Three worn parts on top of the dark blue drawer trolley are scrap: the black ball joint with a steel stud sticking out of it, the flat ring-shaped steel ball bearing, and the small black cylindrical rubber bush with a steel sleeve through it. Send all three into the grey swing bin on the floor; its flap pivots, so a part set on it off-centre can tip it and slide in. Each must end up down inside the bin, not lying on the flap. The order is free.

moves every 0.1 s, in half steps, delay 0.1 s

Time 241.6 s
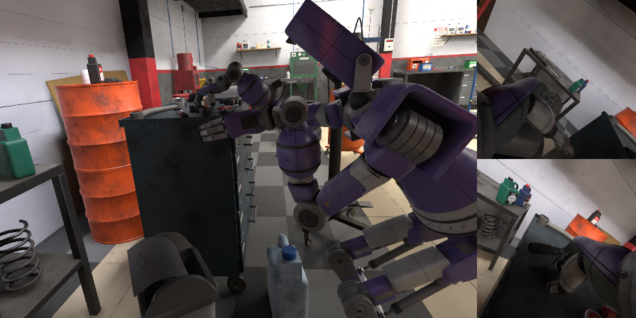C518 R461536558475596511411472535035t516521624i521570625m503573626r487566622e550546552 L488533452444529578580498559096t515512623i521394624m504394625r487393622e551593430

Rt501528492r500495498
R500496498
R500476494
R500454484t501529491m500487496r501498500
R500438460t501532490i499485496m500487496r501498500
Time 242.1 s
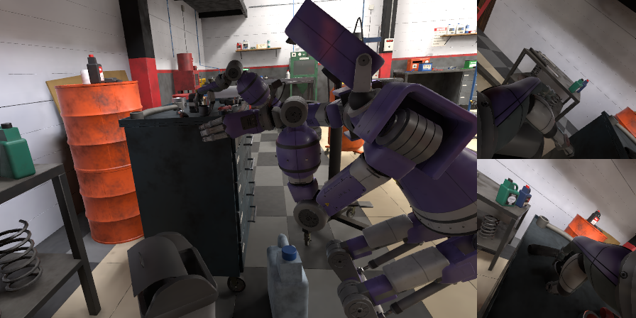C518 R461533557475596511411472535035t516520625i522568625m504571626r487563621e550545551 L487533452444529578580498559096t515512623i521394624m504394625r487393622e551593430

R500432438500498500500t502535487i499482494m500485495
R500438416500496500500t502539485i499480493m501484494r500497499
R500452402500494502500t502540484i499479493
R502476396498490504500m501483494e474488472
R502498394496488504500
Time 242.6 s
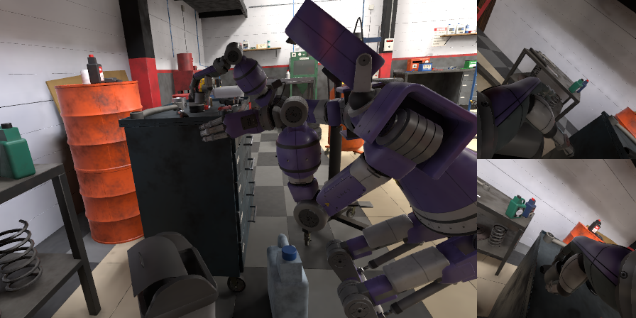C518 R461518537473596510410471532034t517521624i522568625m503571626r487563622e541536544 L488533452444528578580498559096t515512623i521394624m504394625r487393622e551593430

R504528402496486504500
R504558410496484506500
R504582428494484506500
R502594442494486504500
R500602454494486504500
